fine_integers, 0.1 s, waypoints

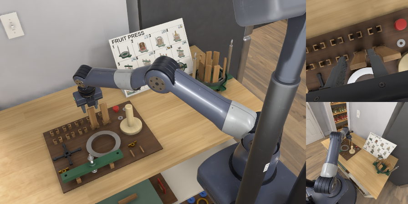R 644 402 129, 26 0 -96, -1 -100 0, 43. Base. Camera -342 578 1041, 66 -32 -68, -48 -88 -4
64380,40229,12854,31132,-119,4178,4293,0,0,0

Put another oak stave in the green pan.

64391,40235,12884,31133,-120,4177,1793,4,4,1
